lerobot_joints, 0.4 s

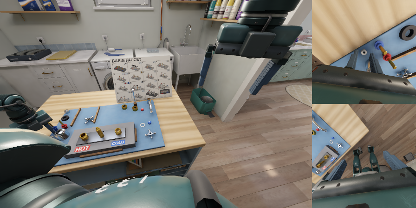R joints 128 25 -94 95 -55 99 -108, 387 -66 357, 0 0 -100, 0 -100 0, 110. L joints 59 114 -88 97 -80 62 -124, 206 628 41, 0 0 -100, 97 -26 0, 33. Torso joints 417. Base. Camera 109 28 493, 71 25 -66, 33 -94 0
{"right_j1.pos": 127.8, "right_j2.pos": 24.8, "right_j3.pos": -93.9, "right_j4.pos": 95.0, "right_j5.pos": -54.7, "right_j6.pos": 98.8, "right_j7.pos": -108.2, "right_grip.pos": 100, "left_j1.pos": 58.7, "left_j2.pos": 113.6, "left_j3.pos": -88.3, "left_j4.pos": 96.5, "left_j5.pos": -79.7, "left_j6.pos": 61.7, "left_j7.pos": -124.4, "left_grip.pos": 30, "t1.pos": 416.6, "forward.pos": 0.0, "left.pos": 0.0, "turn_left.pos": 0.0}

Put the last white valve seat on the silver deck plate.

{"right_j1.pos": 127.8, "right_j2.pos": 24.8, "right_j3.pos": -93.9, "right_j4.pos": 95.0, "right_j5.pos": -54.7, "right_j6.pos": 98.8, "right_j7.pos": -108.2, "right_grip.pos": 100, "left_j1.pos": 58.2, "left_j2.pos": 112.4, "left_j3.pos": -90.0, "left_j4.pos": 95.8, "left_j5.pos": -79.8, "left_j6.pos": 59.5, "left_j7.pos": -124.3, "left_grip.pos": 30, "t1.pos": 416.6, "forward.pos": -0.3, "left.pos": 0.0, "turn_left.pos": 0.0}
